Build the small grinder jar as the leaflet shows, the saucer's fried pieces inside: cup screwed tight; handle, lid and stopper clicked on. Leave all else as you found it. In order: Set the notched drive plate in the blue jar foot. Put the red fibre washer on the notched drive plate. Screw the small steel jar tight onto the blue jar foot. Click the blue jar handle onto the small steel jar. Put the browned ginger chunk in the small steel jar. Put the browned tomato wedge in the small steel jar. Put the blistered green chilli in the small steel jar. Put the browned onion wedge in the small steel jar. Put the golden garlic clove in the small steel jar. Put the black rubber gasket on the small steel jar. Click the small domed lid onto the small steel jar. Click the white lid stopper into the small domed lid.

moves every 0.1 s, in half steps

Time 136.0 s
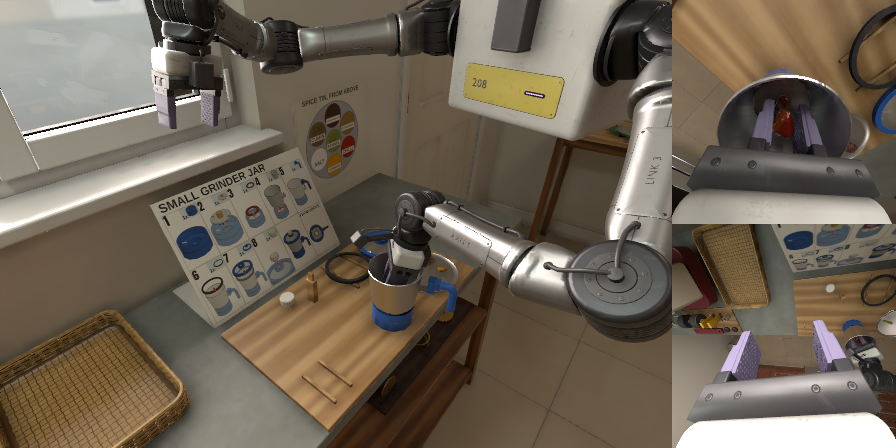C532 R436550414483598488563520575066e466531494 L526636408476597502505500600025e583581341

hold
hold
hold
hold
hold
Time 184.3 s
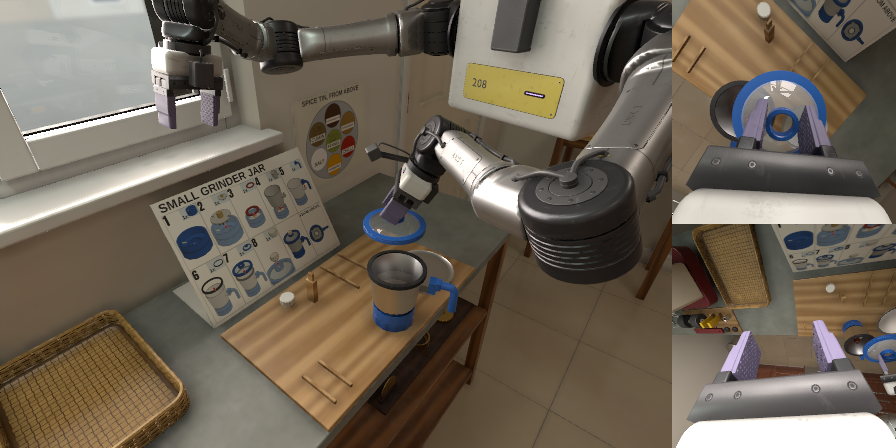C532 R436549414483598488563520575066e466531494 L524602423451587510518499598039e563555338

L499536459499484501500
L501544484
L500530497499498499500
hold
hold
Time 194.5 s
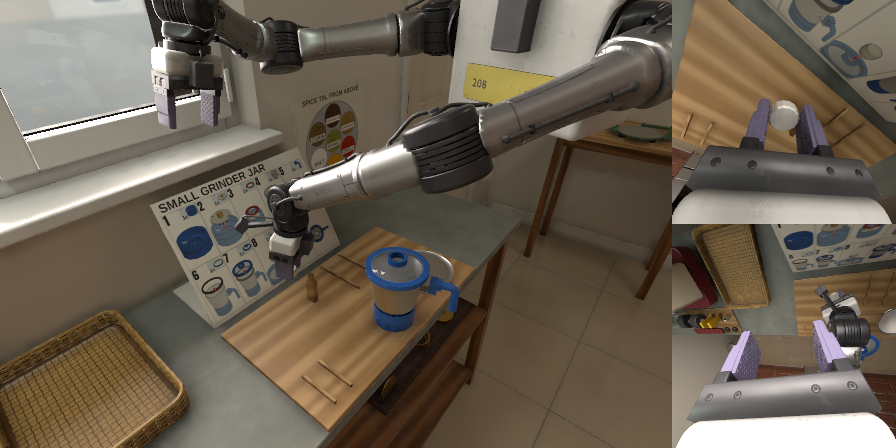C532 R436550414483598488563520575066e466531494 L471632419486599504526500597035e537550379

L562436486500498500500
L580440483500496500500
L588446483500494497500e521432430
L593450481500494497500e525436434
L594452480501496499500e528444439
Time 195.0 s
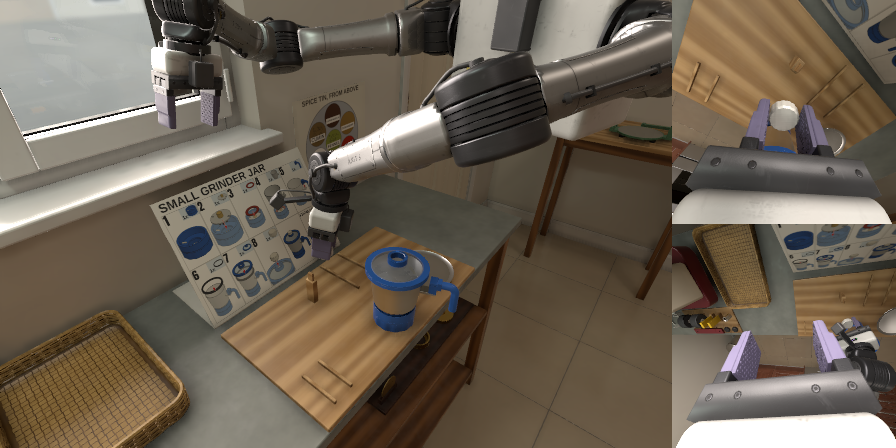C532 R436550414483598488563520575066e466531494 L493617415485599503522500597035e541531359

L597452480501496499500
L593450481500496497500
L593454481500496497500
L593454481501494499500
L588470480
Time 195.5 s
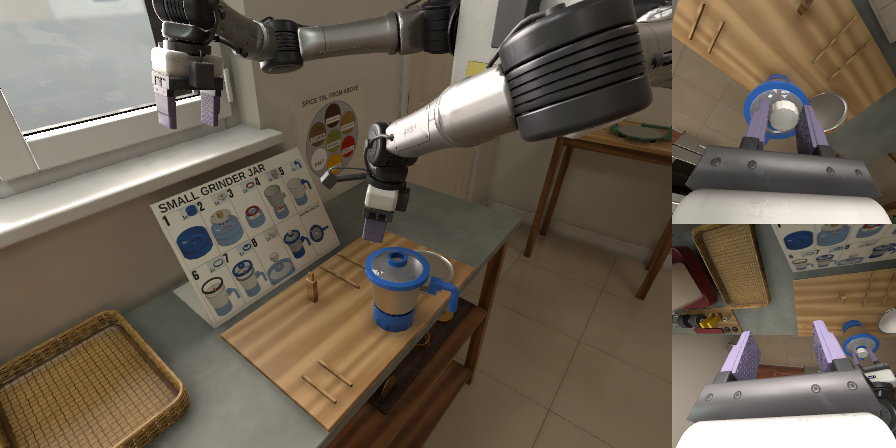C532 R437550414483598488563520575066e467531494 L518603410485599503518500598035e551519343

L580492483499496499500
L553522489499496499500
L524540495
L506530500
hold
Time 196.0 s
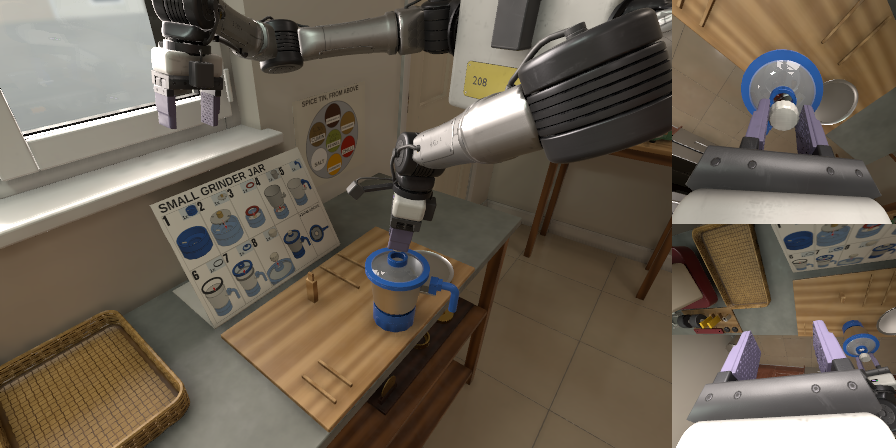C532 R436550414483598488563520575066e466531494 L527608408485599503516500599035e555522339

hold
hold
L500510500
L500518500
L500522500
L500520500
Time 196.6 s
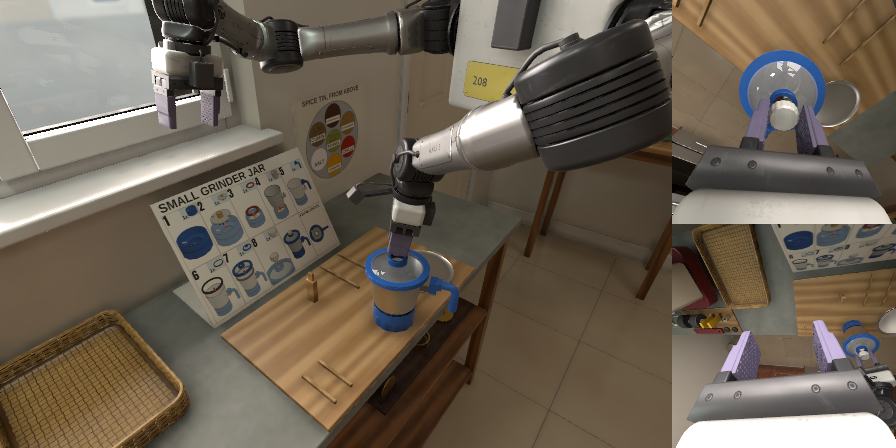C532 R436550414483598488563520575066e467531494 L527611408485599502517500599035e555524339

L501518499
L501516499
L500510500
hold
hold
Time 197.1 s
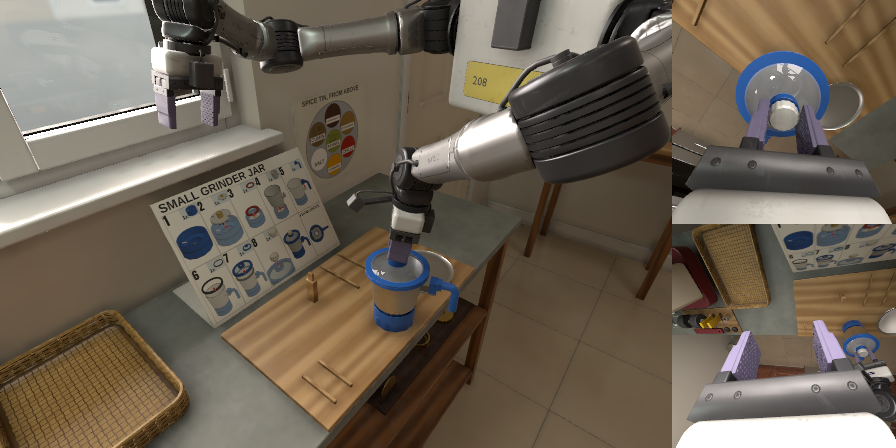C532 R436550414483598488563520575066e467531494 L527615408485599502517500599035e555527340

hold
L500508500
L500514500
L503520500
L503526500
L503526500
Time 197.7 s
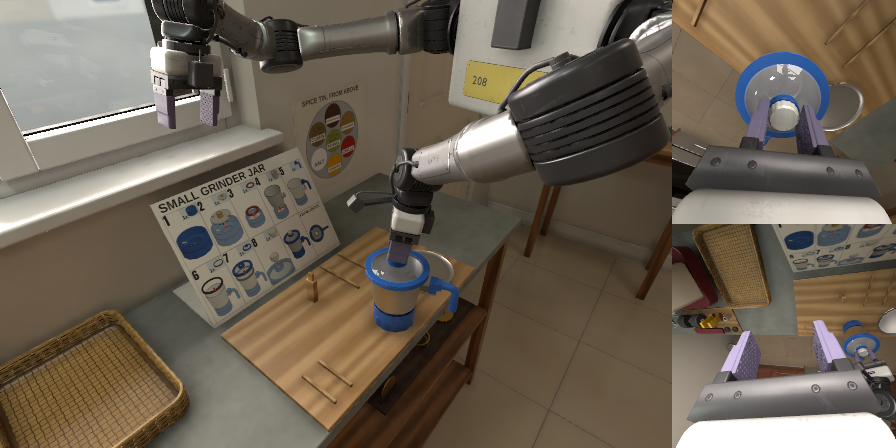C532 R436549414483598488563520575066e466531494 L527615408485599503517500599035e555527340

L503524500
L503512500
L503502500
L503500500
hold
hold
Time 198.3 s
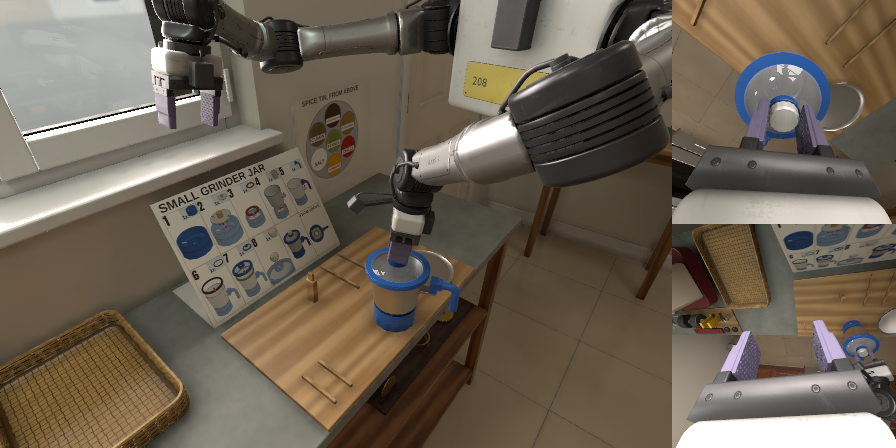C532 R436550414483598488563520575066e466531494 L527616408485599503516500599035e555528340

hold
L500496500
L500492500
L500490500
hold
hold
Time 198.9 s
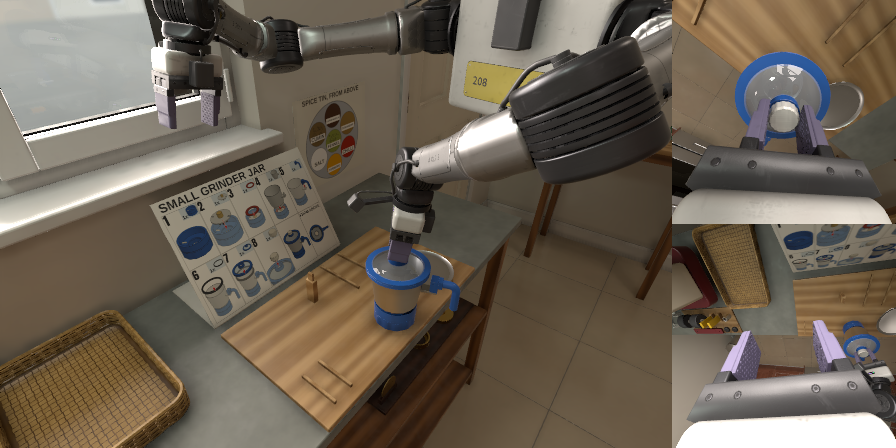C532 R437550414483598488563520575066e466531494 L527615408485599502517500599035e555527340

hold
L500504500
L500508500500500500519
L500506500
hold
hold
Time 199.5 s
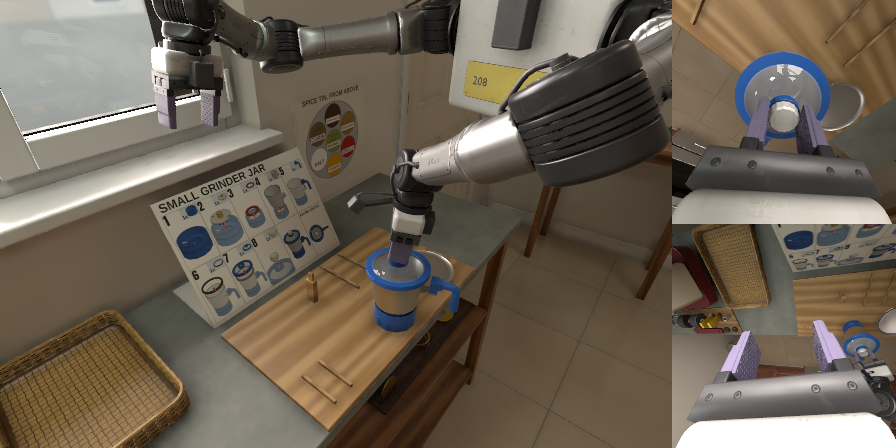C532 R437550414483598488563520575066e466531494 L527616408485599502516500599038e555528340

hold
hold
hold
hold
L500474494500498500540
Re500502500 L499450486500496503500e513454485
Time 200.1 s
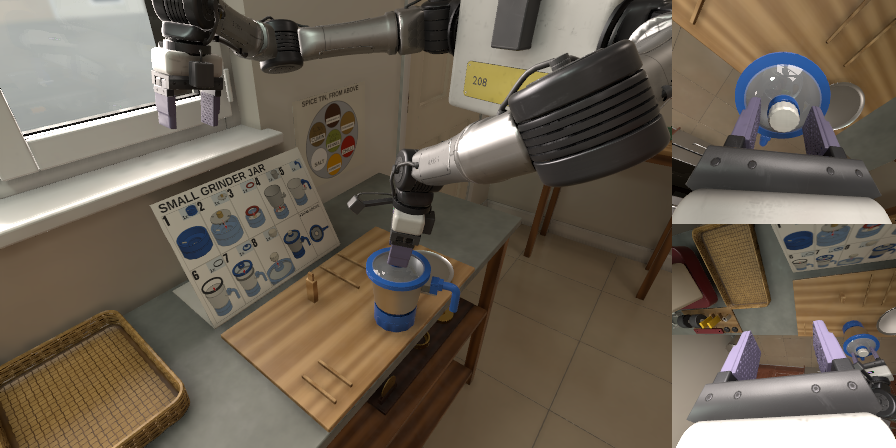C532 R437550414483598488563520575066e466531494 L527614407485599502516500599054e555526339

L498448455501492514500
L496462427501486523500
L497472405501482528500
L494476400502480531500
L497480405501482528500
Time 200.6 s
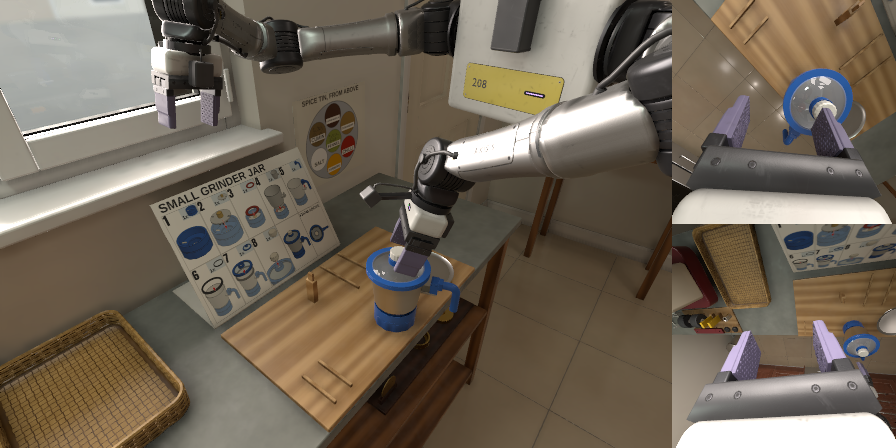C532 R436549414483598488563520575066e466531494 L526604388465594500503501600082e574520324

L497482417501484525500
L497488435501488520500
L498492455501492514500
L499496477499496507500
hold
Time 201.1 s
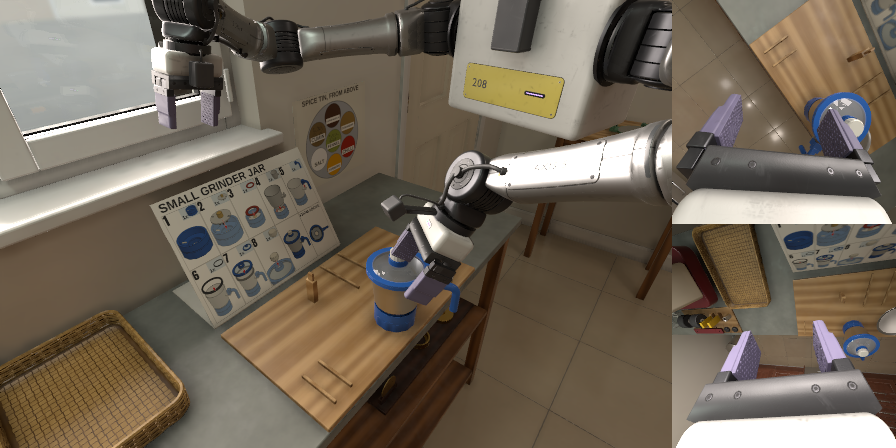C532 R437550414483598488563520575066e466531494 L526600372450587497493500600094e590521316

hold
hold
L500500500
hold
hold
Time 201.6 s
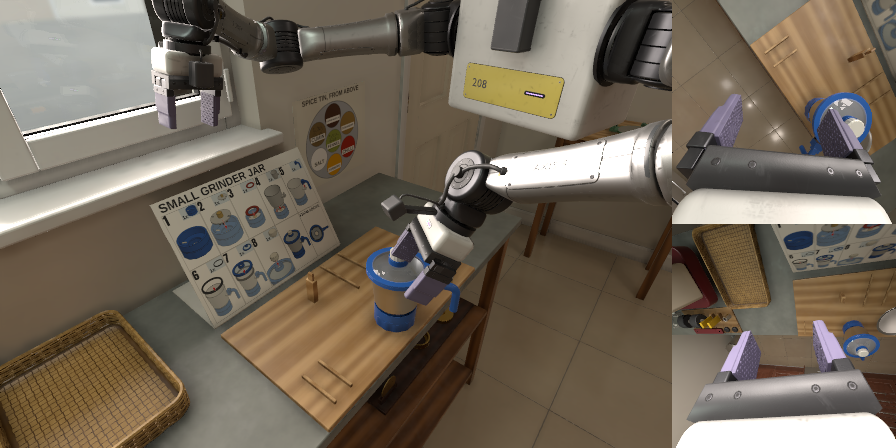C532 R436550414483598488563520575066e466531494 L526600372450587496493500600094e590521316

hold
hold
hold
